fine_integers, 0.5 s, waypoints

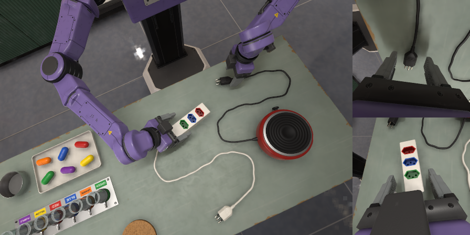R 569 -171 872, -17 69 -71, 97 23 0, 76. L 471 91 846, -4 -13 -99, 96 -28 0, 62. Camera 729 -184 1519, -28 2 -96, 41 91 -10
56872,-17146,87150,-15189,-19271,-6263,7600,47094,9054,84588,24437,18302,-1670,6200

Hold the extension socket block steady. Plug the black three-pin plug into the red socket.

56816,-16755,86095,-15200,-19256,-6248,7600,47197,8999,83781,24479,18262,-1611,6200
